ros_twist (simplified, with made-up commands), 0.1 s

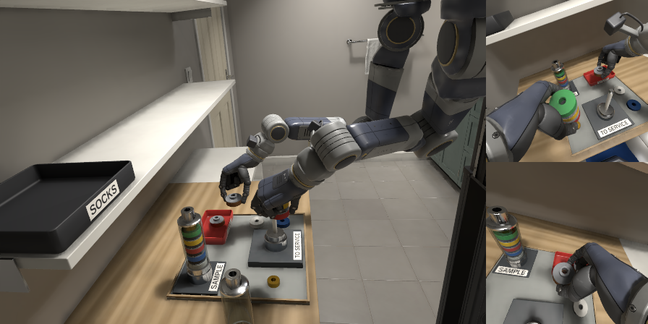R 543 -74 160, 7 35 -93, 97 -24 -1, 27, tips 15 18 124, 14 74 125, 6 45 62, -10 43 56, -22 42 51. L 400 103 232, 0 -38 -93, -100 0 0, 41, tips 15 -18 124, 23 -73 125, 6 -74 125, -10 -43 56, -22 -42 51. Base. Camera 346 735 632, 18 -90 -40, -98 -15 -10

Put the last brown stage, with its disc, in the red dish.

right_twist: {linear: {x: 0.163, y: -0.043, z: -0.146}, angular: {x: -0.09, y: 0.08, z: -0.45}}
right_gripper: {position: 0.012}
right_thumb: {thumb_x: 0.001, thumb_y: -0.016, thumb_z: 0.009}
right_index: {index_x: 0.000, index_y: 0.010, index_z: 0.000}
right_middle: {middle_x: 0.000, middle_y: 0.000, middle_z: 0.000}
right_ring: {ring_x: 0.000, ring_y: 0.000, ring_z: 0.000}
right_little: {little_x: 0.000, little_y: 0.000, little_z: 0.000}
left_twist: {linear: {x: 0.000, y: 0.000, z: 0.000}, angular: {x: 0.00, y: 0.00, z: 0.00}}
left_gripper: {position: 0.026}
left_thumb: {thumb_x: 0.000, thumb_y: 0.000, thumb_z: 0.000}
left_index: {index_x: 0.000, index_y: 0.000, index_z: 0.000}
left_middle: {middle_x: 0.000, middle_y: 0.000, middle_z: 0.000}
left_ring: {ring_x: 0.000, ring_y: 0.000, ring_z: 0.000}
left_little: {little_x: 0.000, little_y: 0.000, little_z: 0.000}
cmd_vel: {linear: {x: 0.000, y: 0.000}, angular: {z: 0.00}}
